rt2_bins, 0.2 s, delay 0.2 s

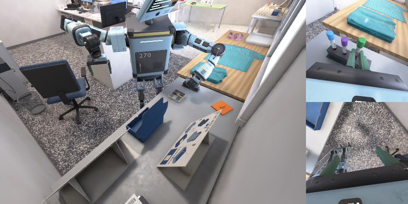R 298 -384 347, 0 0 -100, -1 -100 0, 110. L 196 386 81, -71 50 -50, 57 82 0, 12. Base. Camera 1165 -195 860, -70 13 -70, 19 98 -1

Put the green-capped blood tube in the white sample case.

0 128 128 128 128 128 128 0 146 111 140 85 121 99 255 128 128 128
